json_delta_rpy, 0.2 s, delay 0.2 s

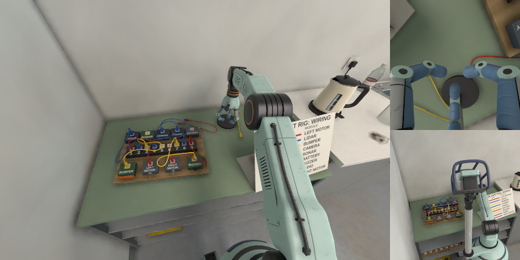R 619 -91 975, -19 11 -98, 89 43 -13, 29, tips 0 -23 133, 20 12 133, -20 11 133. Base. Camera 49 196 1554, 67 -12 -73, -18 -98 0

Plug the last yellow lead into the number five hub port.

{"arm": {"position": {"x": -7.5, "y": -36.0, "z": -26.8}, "rotation": {"roll": -4.0, "pitch": 1.3, "yaw": -14.1}}}
